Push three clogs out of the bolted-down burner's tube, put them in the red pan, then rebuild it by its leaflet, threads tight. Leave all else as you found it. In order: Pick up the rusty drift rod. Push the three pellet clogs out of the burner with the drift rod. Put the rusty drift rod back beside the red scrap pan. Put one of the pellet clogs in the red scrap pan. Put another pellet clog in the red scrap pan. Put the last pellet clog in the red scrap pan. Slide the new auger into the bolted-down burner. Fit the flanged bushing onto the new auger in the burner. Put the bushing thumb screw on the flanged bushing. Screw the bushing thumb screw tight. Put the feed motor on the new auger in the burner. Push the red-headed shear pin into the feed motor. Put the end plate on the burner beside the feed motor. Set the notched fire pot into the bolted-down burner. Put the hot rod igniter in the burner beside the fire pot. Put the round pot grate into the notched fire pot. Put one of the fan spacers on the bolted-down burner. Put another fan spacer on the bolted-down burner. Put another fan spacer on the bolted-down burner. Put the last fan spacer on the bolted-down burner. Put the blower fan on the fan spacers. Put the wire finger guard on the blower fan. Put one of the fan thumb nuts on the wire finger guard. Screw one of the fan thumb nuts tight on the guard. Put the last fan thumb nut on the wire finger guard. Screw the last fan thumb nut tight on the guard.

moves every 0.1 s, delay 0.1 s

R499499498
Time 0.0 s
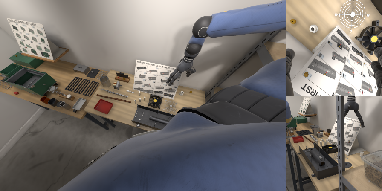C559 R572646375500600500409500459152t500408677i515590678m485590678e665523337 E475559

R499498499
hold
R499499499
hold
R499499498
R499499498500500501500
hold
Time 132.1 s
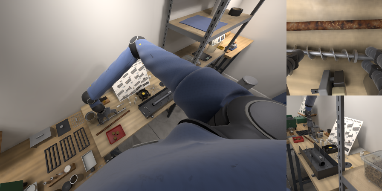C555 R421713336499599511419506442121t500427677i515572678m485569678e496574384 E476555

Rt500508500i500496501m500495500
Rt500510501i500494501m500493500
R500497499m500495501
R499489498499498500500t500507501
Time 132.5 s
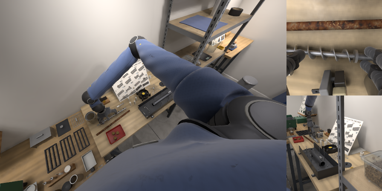C555 R421713337499599511419506442110t500433677i515567679m485564678e496573384 E476555

R500482499499495500500t500505500i500497500m500498500
R503483501499487500500t500507500i500495500m500495500
R505489502499480499500t500507500i500494500m500494500
R504494502499482499500t500499500i500496500m500497500
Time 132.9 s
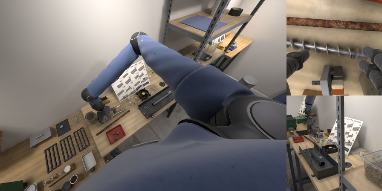C555 R422707337498600509431505428098t500441677i515563679m485560679e498568386 E476555

Rt500505499i500490499m500491499
R500499500500498500500t500506499i500489499m500490499
Rt500508500i500489500m500489500e501497501
Rt500507500i500488500m500488500
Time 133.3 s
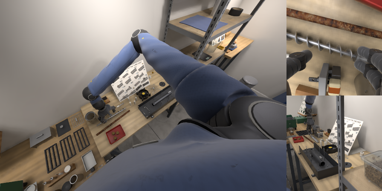C555 R423707338498600508437505423082t500447676i515552678m485551678e499566386 E476555

Rt500510500i500488500m500488500
Rt500511500i500488500m500488500
Rt500512500i500488500m500488500
Rt500512500i500488500m500488500
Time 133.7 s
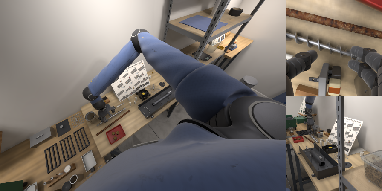C555 R423707338497600508436505423057t500458677i515539678m485537678e499566386 E476555

Rt500512500i500490500m500495500
R501498500500494500500t500505500i500495500m500495500
R504495502499481499500t500505500i500496500
R507493505498470499500t500502499m500496499
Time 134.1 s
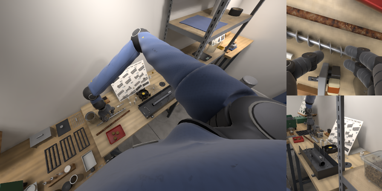C555 R424706338497600507447505416039t500468677i515530678m485530678e500564387 E476555

R509492506498465498500t500502500i500499500m500499500e510480506
R509493505498465498500t500503500i500498500m500498500e506479504
R507492505498465498500t500500501i500500501m500500501e505480503
R508492505499465498500t500501500i500500501e505480503
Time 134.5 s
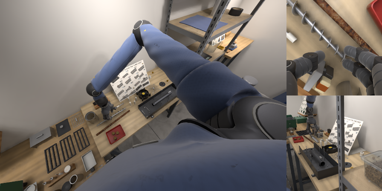C555 R427703341497600503496503400034t500471676i515528678m485528678e503555389 E476555

R508491506499465498500i500501500e503480502
R508492505499465498500
R508493505499465498500i500500499e509496504
R506493504499471498500
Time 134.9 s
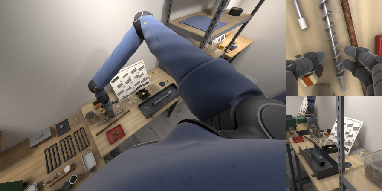C555 R431700344499600501547501412035t500471676i515528678m485528679e505549389 E476555

R504497502499484499500t500499500e505504502
R500498500500495499500
hold
hold
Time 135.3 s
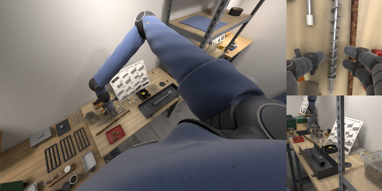C555 R432699345500600500559500419035t500470676i515528678m485528679e506549390 E476555

R499510498
R499521498
R499527499
R499527500e504531500
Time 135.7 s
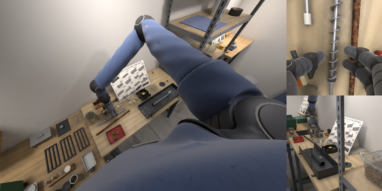C555 R431707345500600500559499419035t500470676i515528678m485528679e504555389 E476555

R499525499e510538501
R500519498e507529500
R499510499
hold
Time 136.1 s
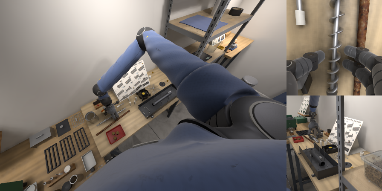C555 R431715345500600500558499419035t500470676i515528678m485528679e506566389 E476555

R500499498
hold
hold
hold
hold
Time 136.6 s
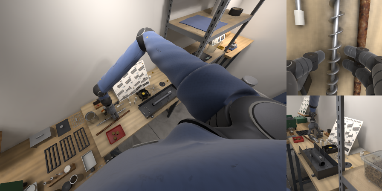C555 R431715345500600500558500419035t500470676i515528678m485528679e507566389 E476555

R499499500
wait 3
R500499498
R500501498
R500502498
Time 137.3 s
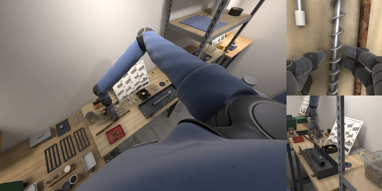C555 R431716345500600500558500419035t500470676i515528678m485528679e507566389 E476555

R500503499
R500503499
R500499499
hold
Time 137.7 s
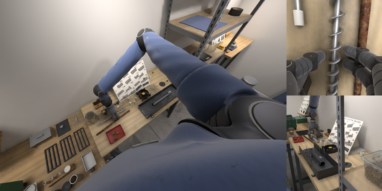C555 R431716345500600500559500419035t500470676i515528678m485528678e507567389 E476555

R499499499
Rm500500499
hold
hold
hold
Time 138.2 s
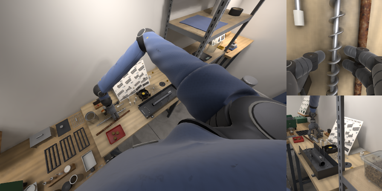C555 R432716345500600500558500419035t500470676i515528678m485528678e507566389 E476555

R500498499t500504500i500496500m500497500
Rm500496500
R499498499t500504500i500496500
Rt500504500i500496500m500496500
Rt500504500i500496500m500496500
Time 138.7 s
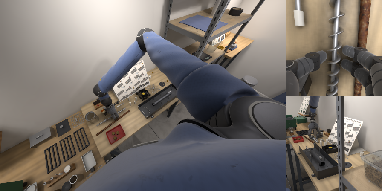C555 R431716345500600500558500419027t500475676i515524678m485524678e507566389 E476555

Rt500504500i500496500
Rt500499500i500496500m500496500
Ri500496500m500496500
Ri500496500
